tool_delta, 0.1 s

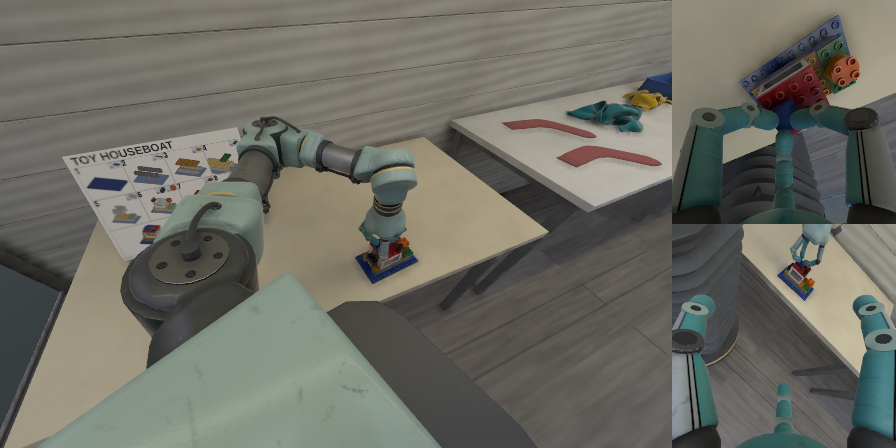R 394 297 22, -58 56 59, 73 2 69, 142, tips 0 -82 147, 71 41 147, -71 41 147. L 117 482 344, 6 100 2, 90 -7 43, 14, tips 0 16 131, 13 -7 131, -12 -7 131. Base. Camera 572, 0 75 66, 100 0 0

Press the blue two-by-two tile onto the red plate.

R500500500500500500500 L500501504500500500498t500498499i497502498m504502498 B500500500
